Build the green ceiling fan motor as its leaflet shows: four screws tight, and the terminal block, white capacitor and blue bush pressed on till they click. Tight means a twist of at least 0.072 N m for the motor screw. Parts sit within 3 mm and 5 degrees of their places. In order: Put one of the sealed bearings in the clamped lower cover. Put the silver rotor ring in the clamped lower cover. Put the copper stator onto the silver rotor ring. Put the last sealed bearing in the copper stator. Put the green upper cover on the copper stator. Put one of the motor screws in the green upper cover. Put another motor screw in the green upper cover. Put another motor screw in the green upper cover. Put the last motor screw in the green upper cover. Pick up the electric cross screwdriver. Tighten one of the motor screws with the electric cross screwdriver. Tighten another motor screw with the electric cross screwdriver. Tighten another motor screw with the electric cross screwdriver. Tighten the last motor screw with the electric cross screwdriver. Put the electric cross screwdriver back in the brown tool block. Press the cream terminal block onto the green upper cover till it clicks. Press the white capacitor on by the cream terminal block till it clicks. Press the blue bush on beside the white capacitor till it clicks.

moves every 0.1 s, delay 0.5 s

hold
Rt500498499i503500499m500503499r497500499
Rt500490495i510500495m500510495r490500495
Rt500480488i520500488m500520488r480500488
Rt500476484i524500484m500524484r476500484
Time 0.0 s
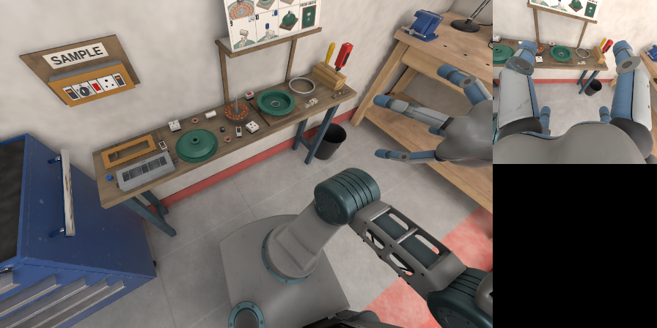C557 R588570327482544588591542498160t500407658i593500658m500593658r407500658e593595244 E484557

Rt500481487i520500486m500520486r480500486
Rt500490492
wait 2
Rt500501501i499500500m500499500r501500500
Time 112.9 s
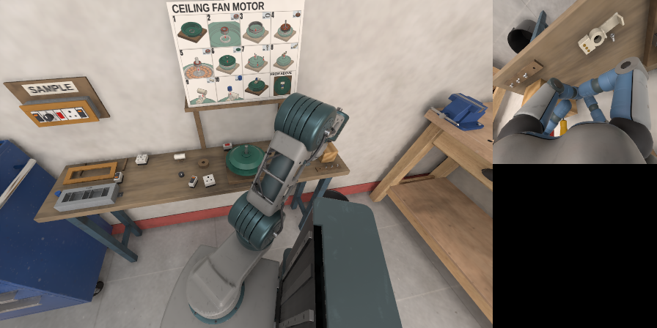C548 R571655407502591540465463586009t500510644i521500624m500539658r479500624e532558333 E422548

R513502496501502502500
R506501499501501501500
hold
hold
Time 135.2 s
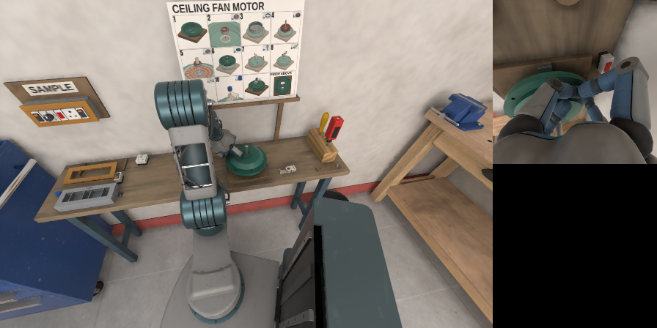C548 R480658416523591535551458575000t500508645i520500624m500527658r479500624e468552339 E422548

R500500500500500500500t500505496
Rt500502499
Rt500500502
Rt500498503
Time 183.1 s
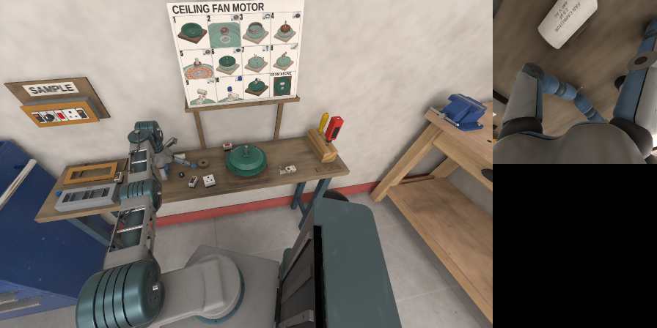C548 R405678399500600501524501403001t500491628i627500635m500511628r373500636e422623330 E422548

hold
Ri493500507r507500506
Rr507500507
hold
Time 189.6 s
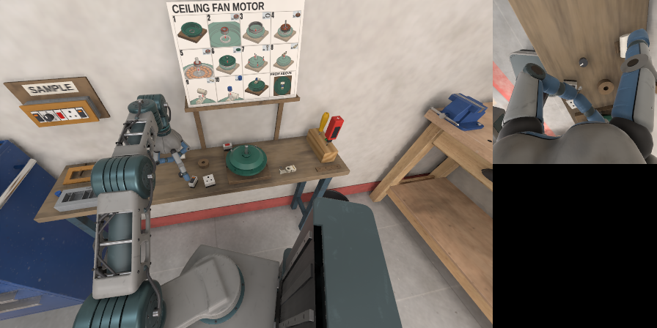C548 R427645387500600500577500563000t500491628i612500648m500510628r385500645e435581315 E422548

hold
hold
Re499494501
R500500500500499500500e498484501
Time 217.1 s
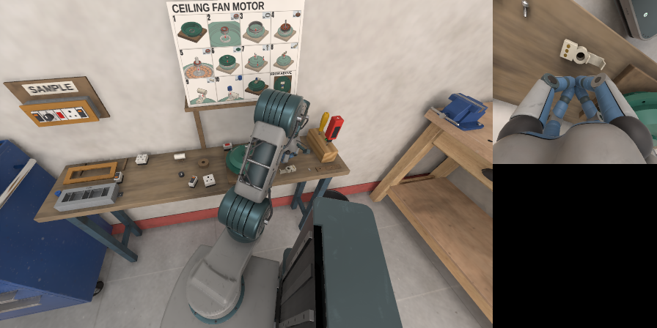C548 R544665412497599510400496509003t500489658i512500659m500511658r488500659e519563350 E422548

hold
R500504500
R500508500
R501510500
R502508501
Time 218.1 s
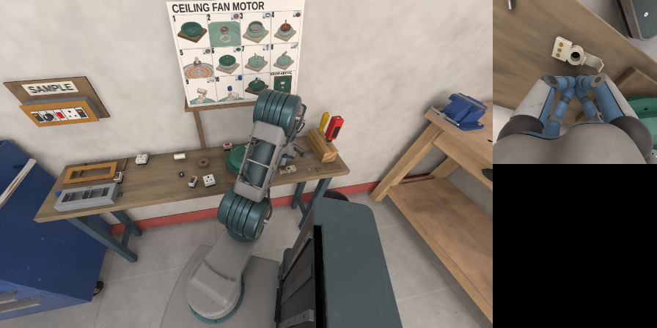C548 R542670411496599510400496508003t500489658i512500659m500511658r488500659e519564351 E422548

R507501508500515502500i493500497
R508501508499518502500i496500498
R510500507499519502500i496500498
R511501507499520502500
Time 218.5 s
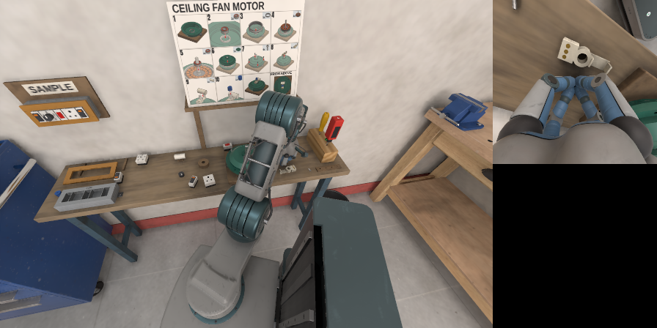C548 R545671413497599510401496509003t500489658i512500659m500511658r488500659e521566353 E422548

R512500505500520502500i497500499
R512500505500520501500
R512500505499519501500
R511501504499519502500i497500499
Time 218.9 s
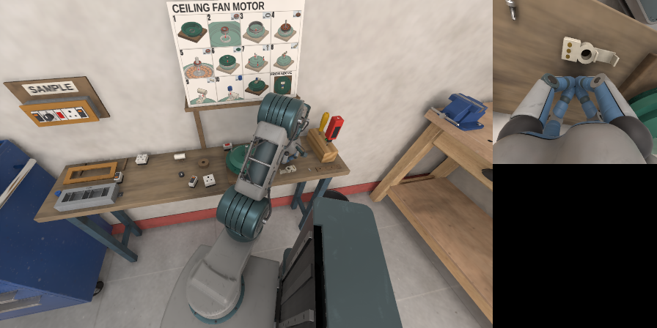C548 R548671416496599510405493529003t500489658i511500659m500511658r488500659e522568355 E422548

R511501503500520502500
R511501501500520502500i497500498
R510501501499519502500
R510500501499519502500
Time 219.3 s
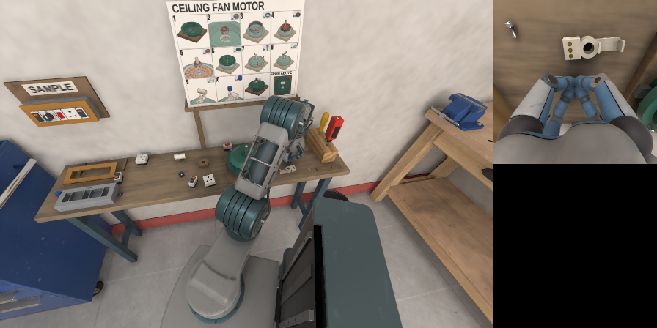C548 R552671419496599510417491555003t500489658i512500659m500511658r488500659e524571357 E422548

R510500501499519502500i497500499
R510500500500519502500
R510501500500520502500
R509501499499520502500
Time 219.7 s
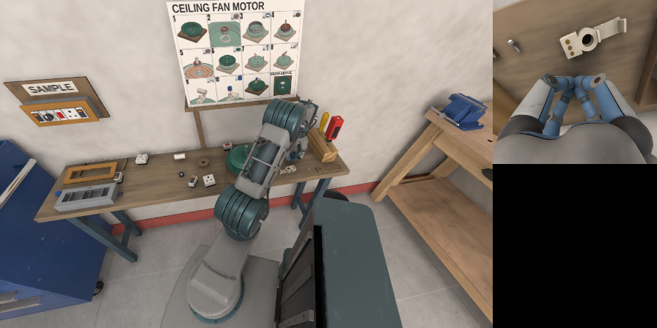C548 R557671420496599510436490577003t500489658i512500659m500511658r488500659e526574358 E422548

R508501499499519502500
R508500498499519501500
R508500497499520501500
R507500496500520502500
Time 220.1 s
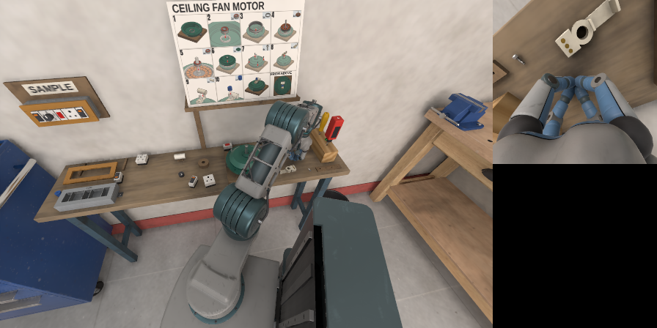C548 R561671420496599510460489591003t500489658i512500659m500511658r488500659e528576359 E422548

R507500496500519502500
R506500496499519502500
R506500497499519502500
R506500496499519502500
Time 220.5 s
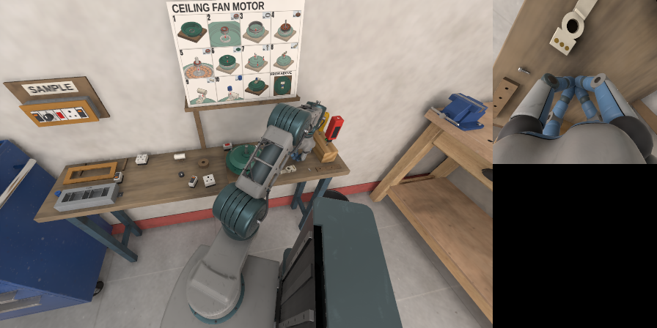C548 R564671420496599510488490599003t500489658i512500659m500512658r488500659e529578359 E422548

R507500494499519502500
R506500492500519502500
R505500491500517502500
R504500492499513501500
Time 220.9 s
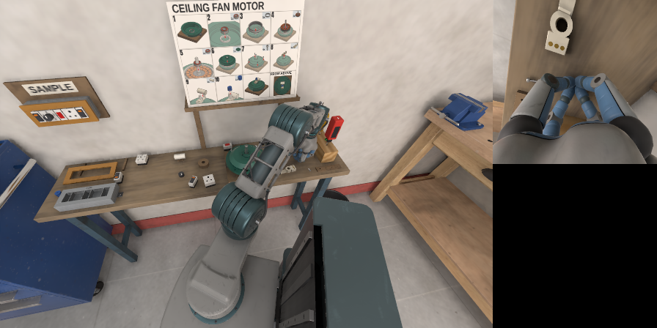C548 R567671418496599510516491598003t500489658i512500659m500512658r488500659e531578358 E422548

R503500494499509501500
R502500493500506500500
R502500491
R501497494
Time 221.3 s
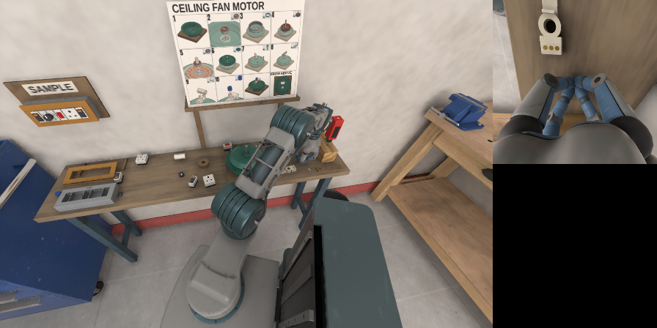C548 R570671416496599510543493590003t500489658i512500659m500512658r488500659e532578357 E422548

R500493498
R500484502
R499476503
R499472504
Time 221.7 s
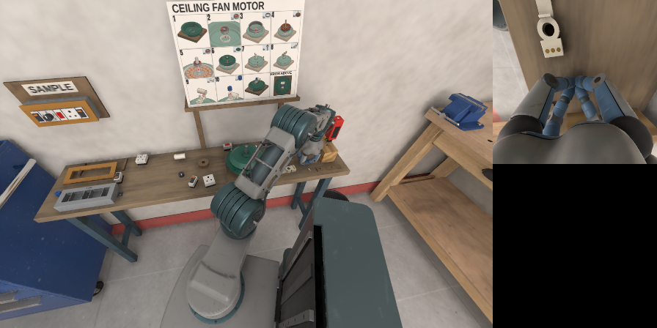C548 R571671413496599510556494582003t500489658i512500659m500512658r489500659e532577356 E422548

R499473503
R500479502
R500487502
R500494501
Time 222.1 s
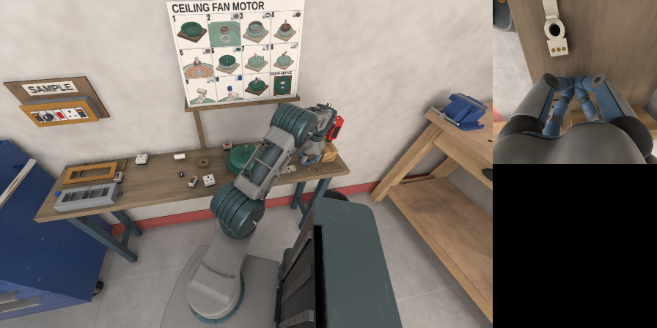C548 R572668412497599510557494582004t500489658i512500659m500512658r488500659e531575354 E422548

hold
hold
hold
R501500498502503502500
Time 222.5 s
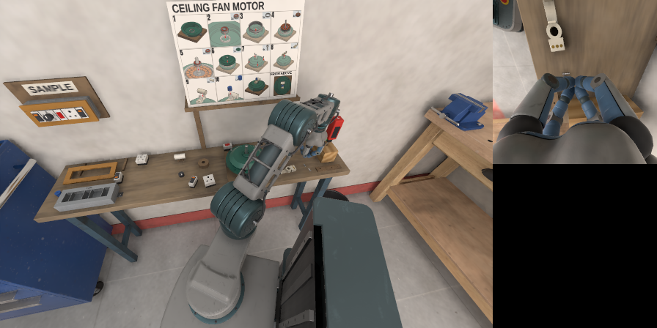C548 R571657413497599510557493582004t500489658i512500659m500512658r488500659e530572353 E422548

R502500496504507504500
R503500492507510506500
R503500491509512507500
R504500490510514507500
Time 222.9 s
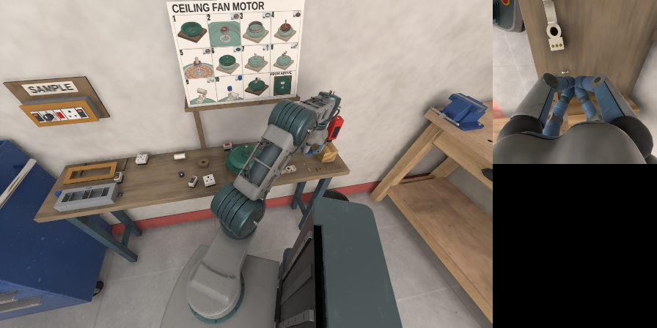C548 R571655413497599510557494582004t500489658i512500659m500512658r488500659e530572353 E422548

R504500490510514508500
R503500490510514508500e511492481
R503500490510514508500e510492481
R503500490510514508500
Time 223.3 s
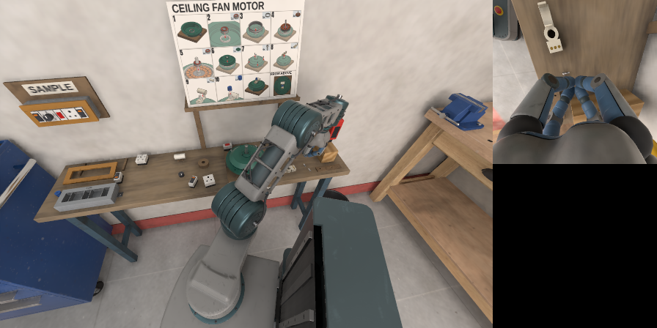C548 R572656411492598517565492575004t500489658i512500659m500512658r488500659e532571350 E422548

R503500490510514508500
R503500490510514508500
R504501490509514508500
R504501490509514508500
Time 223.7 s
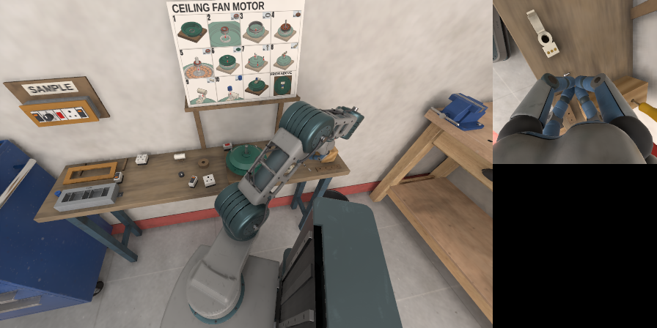C548 R574656408488594533580490559004t500489658i512500659m500512658r488500659e535568342 E422548

R503500491509513507500
R502500492508511506500
R501500494506508505500
R501501496504505503500
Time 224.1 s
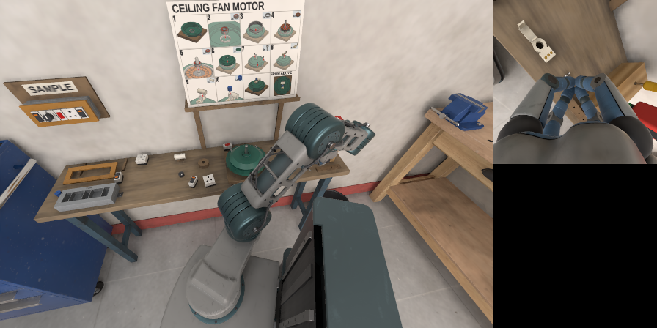C548 R575655404486586548591493540004t500489658i512500659m500512658r488500659e537565335 E422548

R500501498502503502500
R500501499501502501500
hold
hold
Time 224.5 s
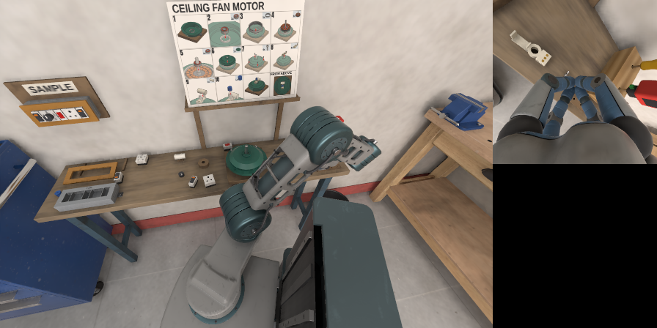C548 R576655401488579560597498522004t500489658i512500659m500512658r488500659e539564330 E422548

hold
Rt500483502i542500508m500510500r458500508
Rt500475501i573500502m500523501r427500503
Rt500461501i591500489m500537501r409500489
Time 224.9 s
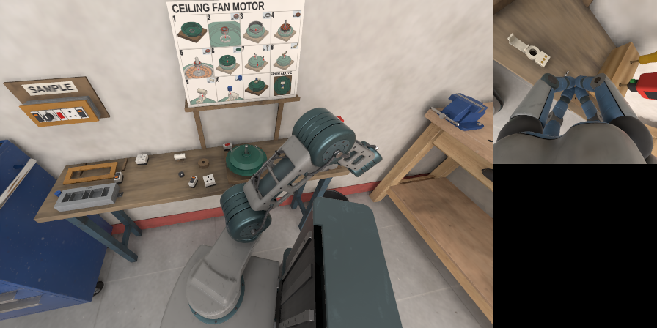C548 R576656401488576563598500518004t500489658i512500659m500512658r488500659e540564328 E422548

Rt500463500i570500481m500541501r430500481
Rt500458499i545500479m500547499r458500481
Rt500457498i520500487m500549498
Ri510500492r485500488
Ri508500493
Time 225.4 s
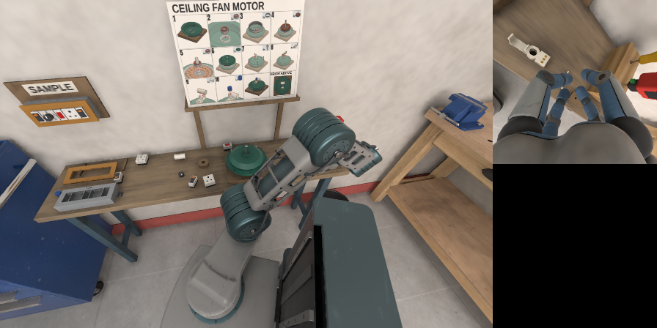C548 R576656401488577563598500518025t500475660i543500667m500519658r457500667e540564329 E422548

Rt500495498i508500493m500508498r492500493
Rt500510499m500490499r496500496
Rm500489499
Rt500511500m500489500
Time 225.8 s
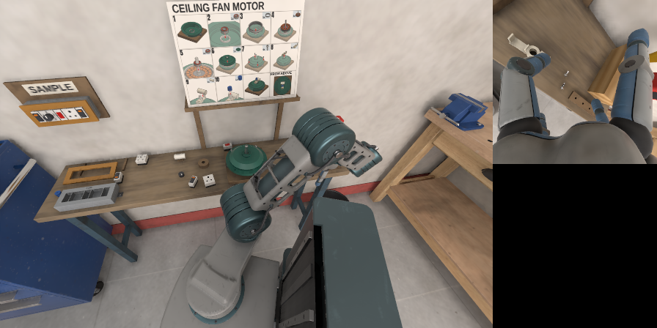C548 R576656401488577563598500518129t500424660i614500646m500572660r388500648e540564329 E422548

Rt500511500m500490500
Rt500512500m500489500
Rt500511500m500489500
Rt500511500m500490500
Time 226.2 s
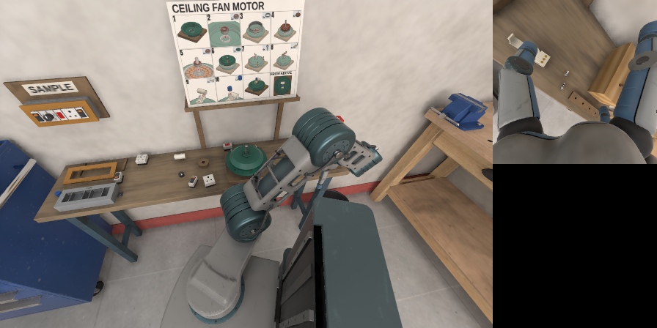C548 R576656401488577563598500518160t500410658i622500639m500590658r377500639e540564329 E422548

Rt500512500m500489500
Rt500511500m500489500
Rt500511500m500489500
Rt500512500m500489500
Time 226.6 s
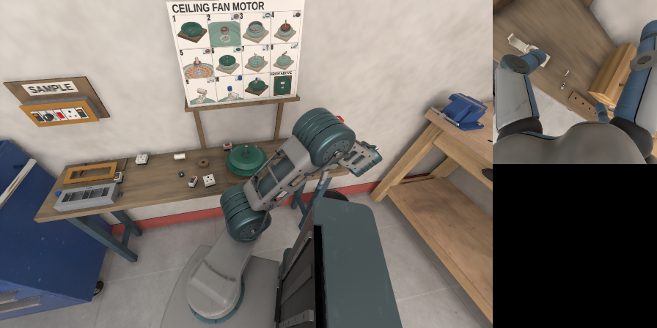C548 R576656401488577563598500518131t500426658i624500638m500576658r376500638e540564329 E422548

Rt500512498m500489500
Rt500512488m500488499
Rt500512479m500488489
Rt500513474m500488481
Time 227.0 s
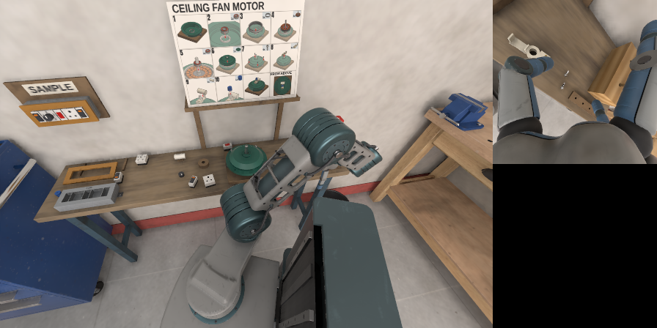C548 R576656401488577563598500518104t500440658i624500638m500563658r376500638e540564329 E422548

Rt500511481m500487472
Rt500510490m500488478
Rt500509497m500489487
Rt500506499m500490495
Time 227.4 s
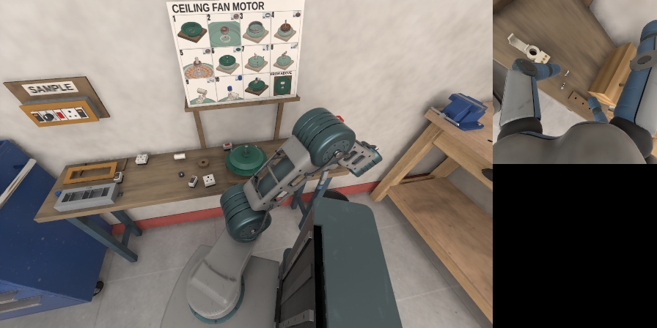C548 R576656401488577563598500518076t500455654i624500638m500550658r376500638e540564329 E422548

Rt500505499m500493498
Rt500505500m500494499
Rm500495500
Rt500501500m500499500
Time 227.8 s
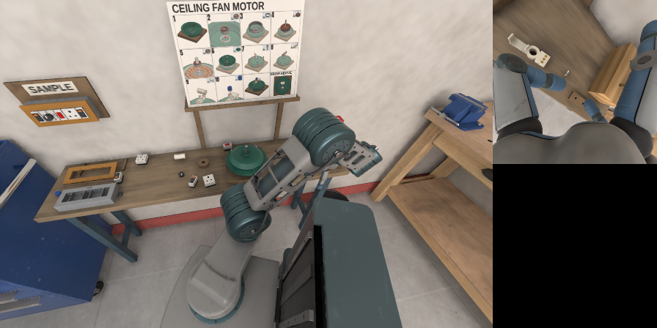C548 R576656401488577563598500518045t500470628i624500638m500534633r376500638e540564329 E422548

Rt500503497i498500502m500495496r502500502
Rt500501500i501500500m500499500r499500500
Rt500503498i498500502m500495497r502500502
Rt500504497i494500505m500493495r507500506
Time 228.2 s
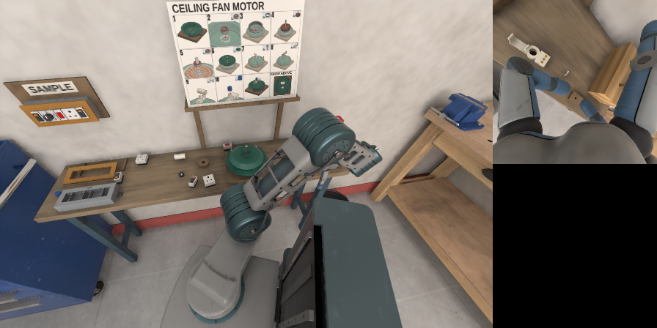C548 R576656401488577563598500518027t500478627i624500638m500524628r376500638e540564329 E422548

Rt500499501i501500499m500500501r499500499
Rm500502503
R500501500r496500496
R500511501
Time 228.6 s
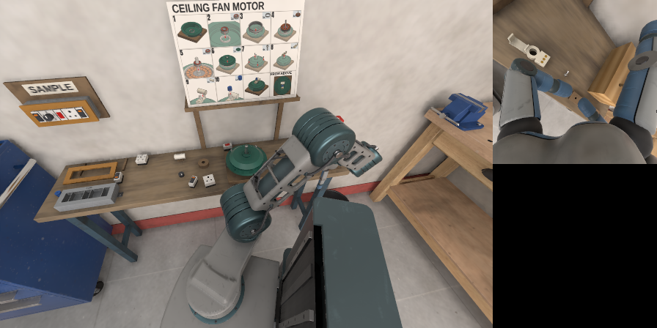C548 R576656401488577563598500518020t500481626i623500639m500520626r376500639e540564329 E422548

R501522503
R501529504
R500528503
R500522502
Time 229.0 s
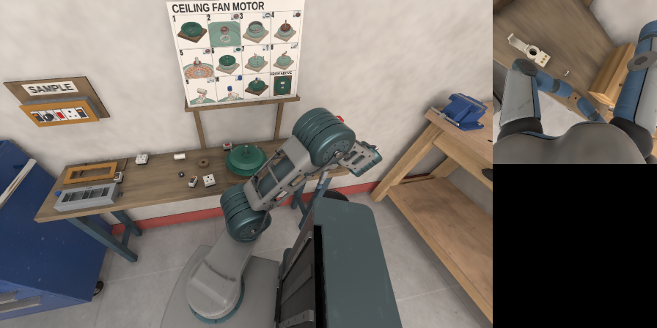C548 R576656401488577563598500518018t500481627i623500639m500519626r377500639e540564329 E422548

R500514501
R500507500
hold
hold
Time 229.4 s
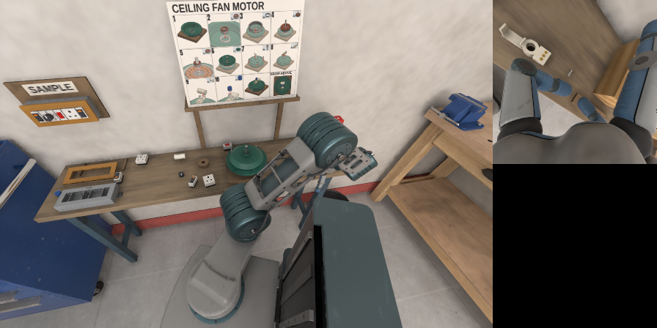C548 R577665402488577563598500518020t500481627i624500638m500520627r376500638e543568330 E422548

hold
hold
hold
hold
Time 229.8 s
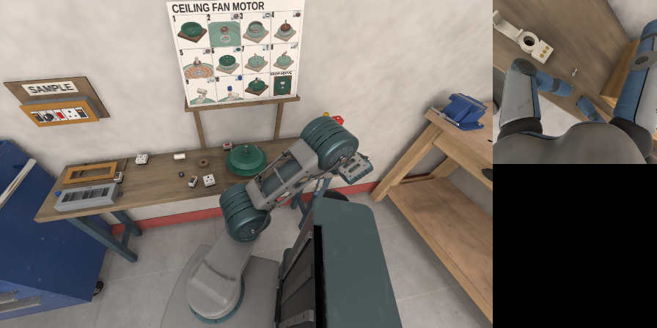C548 R577670402488577563598500518020t500481627i624500638m500520627r376500638e546571332 E422548

R500506500
R499512500
R499514500
R499510500
R500505500
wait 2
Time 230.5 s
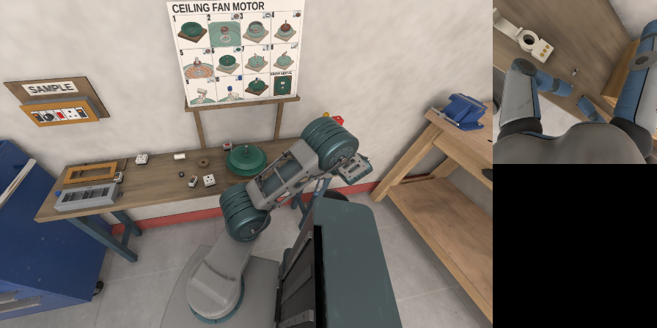C548 R577672402488577563598500518020t500481627i624500638m500520627r376500638e546572332 E422548

hold
hold
R500501500500496500500
R500502501500493500500
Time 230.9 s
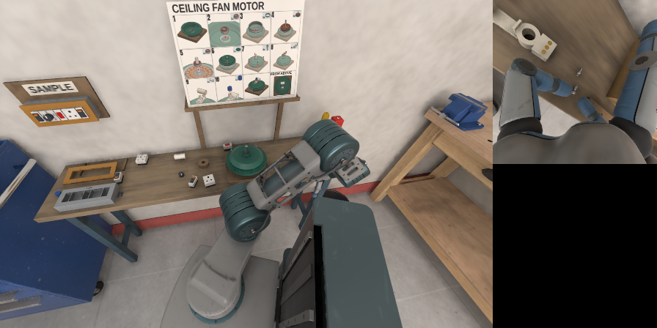C548 R576675402488577563598500518020t500481627i624500638m500520627r376500638e548574333 E422548

R501503501500492500500
R500503501500492500500
R500504500
R500504500500498500500
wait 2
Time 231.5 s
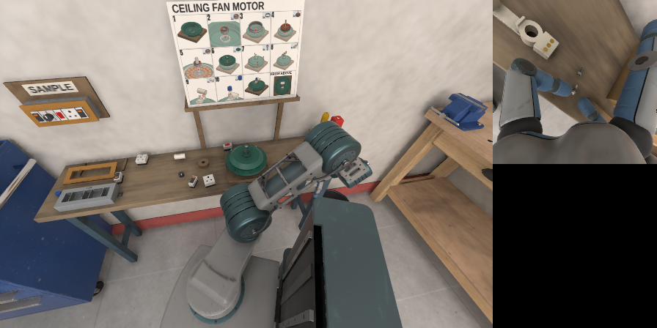C548 R576676402484577562597500524020t500481627i624500638m500520627r376500638e549575333 E422548

hold
R499501500t500501499i499500501m500499500r500500501
Rt500502499i495500504m500498499r502500502
Ri493500506m500497498r506500505
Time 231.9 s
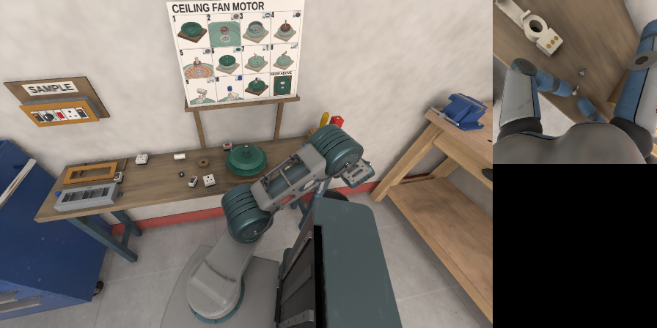C548 R577677403481577561595500530019t500481627i624500638m500519627r376500638e552578334 E422548

R499501500t500502499i493500506r507500506
Ri493500505r507500505
Ri493500505m500499500r507500505
Rt500501500i493500505m500499500r507500505
Ri493500505r507500505
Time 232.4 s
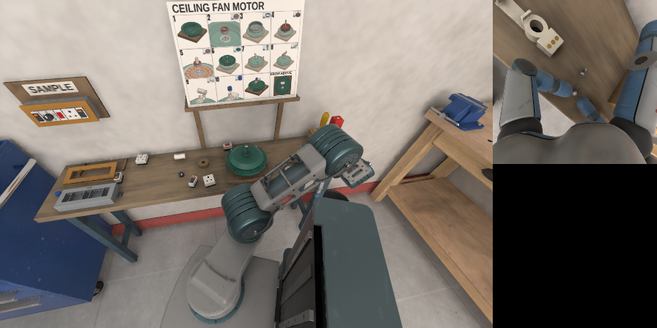C548 R576677402481577561595500530017t500482627i622500640m500518626r377500639e552578334 E422548

Rt500499501i512500491m500502502r489500492
Rt500500501i512500491m500500501r489500492
Rt500504501i513500490m500497502r488500491
hold
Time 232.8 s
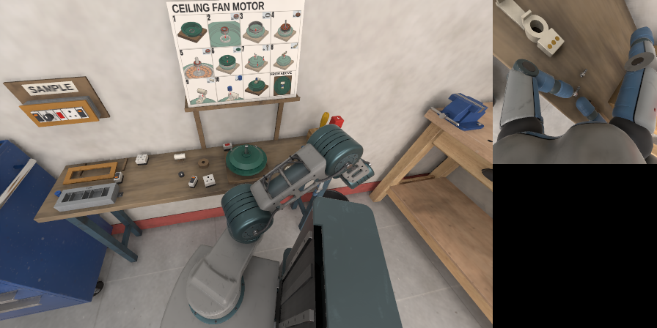C548 R576677402481577561595500530014t500483626i613500646m500516625r386500645e552578334 E422548

Rt500505501m500496502
Rt500505500m500496501
Rt500505500m500495500
Rt500505500m500495500
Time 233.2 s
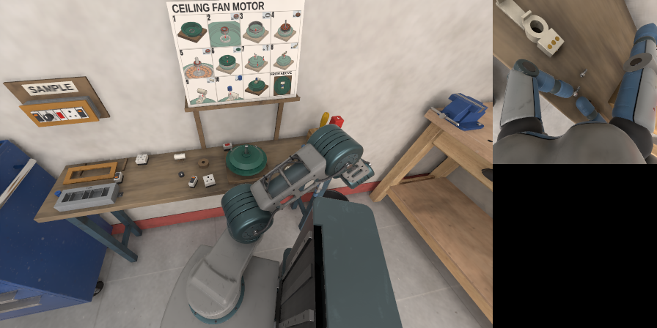C548 R576677403481577561595500530013t500484627i620500641m500516626r379500641e552578334 E422548

Rt500501500m500498500
Rt500501498i499500501m500498498r501500500
Rt500502497i496500504m500496496r504500504
Rt500502497i493500506m500497496r507500506
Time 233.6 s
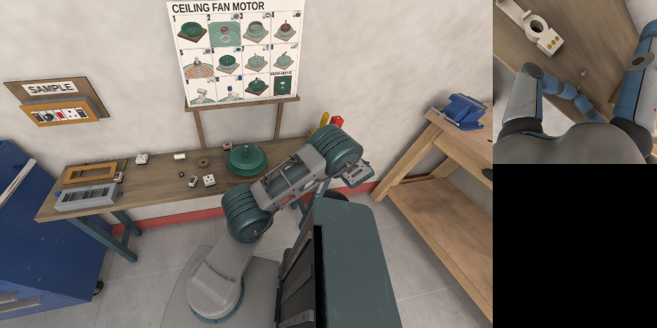C548 R576677403481577561595500530002t500490628i624500638m500511627r376500638e552578334 E422548

Rt500503498i493500506m500496497r507500505
Ri493500506r507500505
Rt500503498i493500505r507500505
Rr507500505
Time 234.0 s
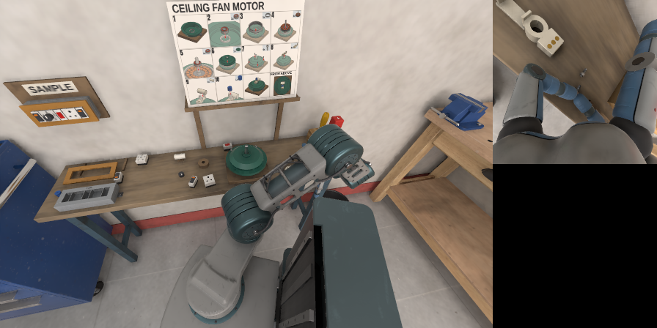C548 R576677402481577561595500530000t500491628i624500639m500510628r377500639e552578333 E422548

Rr507500505
Ri495500503r507500505
Ri494500504r507500504
R499498500
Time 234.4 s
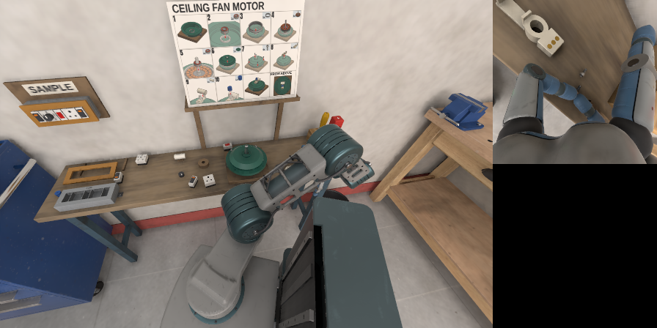C548 R576677403481577561595500530000t500491628i616500645m500511628r385500645e552578334 E422548

R499497500t500503497i495500503
R500496500i498500501m500497497
R501496500t500502498i500500499m500497498r498500499
R501497500i503500498r495500497
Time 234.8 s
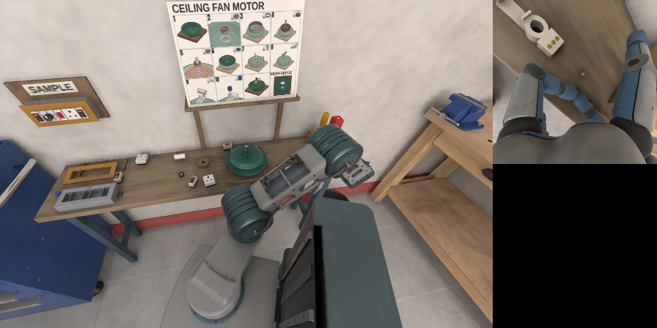C548 R576677402481577561595500530000t500491628i610500649m500511628r393500651e552578334 E422548

Ri505500497r494500497
Rr495500497
hold
Ri502500498m500497497r498500498
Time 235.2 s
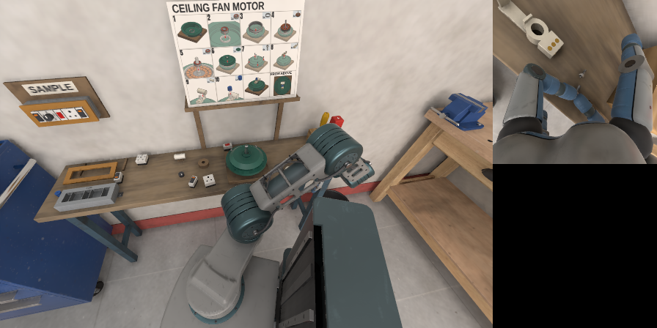C548 R576676402481577561595500530000t500491628i605500652m500511628r397500653e551577333 E422548

Ri503500498r497500498
Ri504500497r496500497
hold
Ri504500497r496500497
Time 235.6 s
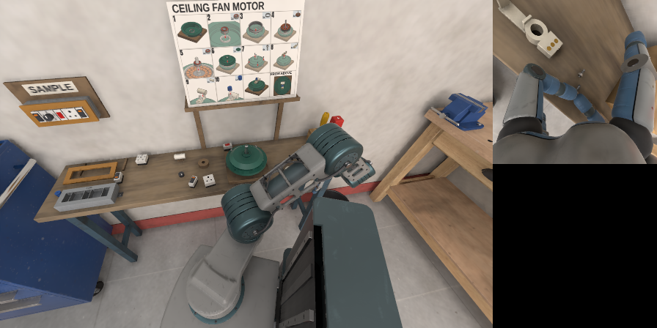C548 R576676402481577561595500530000t500491628i609500650m500511628r391500650e551577333 E422548

Ri504500497r496500497
Ri504500497r496500497
Ri504500497r496500497
hold
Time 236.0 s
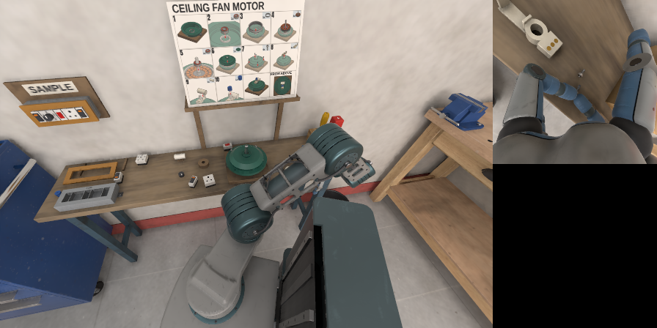C548 R576676402481577561595500530000t500491628i612500647m500511628r388500647e551577333 E422548

hold
hold
R499490500
R498480500
